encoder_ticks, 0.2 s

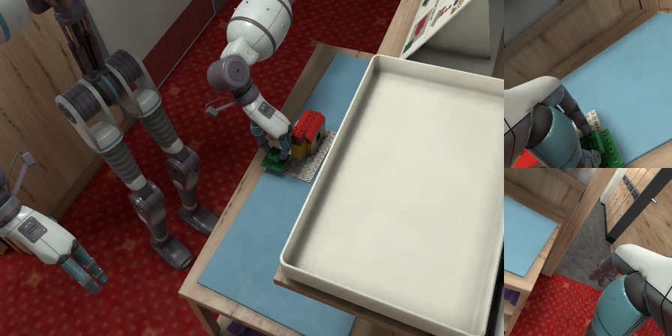R joints -32 66 30 136 49 -63 34, 428 -436 249, 1 1 -100, 100 1 1, 119, tips 21 -14 152, 30 130 154, 6 130 155. L joints 62 47 -93 125 16 -84 97, 508 114 86, 2 0 -100, -98 -18 -2, 13, tips 21 -35 153, 24 -81 155, 9 -55 79. Torso joints 568. Base. Camera 1047 -470 1096, -44 40 -80, 78 62 -12
1679,2800,2393,3591,2610,1330,2436,119,21,-14,152,30,130,154,6,130,155,2754,2583,991,3465,2228,1096,3146,13,21,-35,153,24,-81,155,9,-55,79,568,0,0,2048

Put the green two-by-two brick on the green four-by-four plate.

1679,2800,2393,3591,2610,1330,2436,119,21,-13,152,30,130,154,6,130,155,2745,2575,989,3462,2211,1079,3161,0,23,-54,148,26,-62,149,9,-55,79,568,0,0,2048
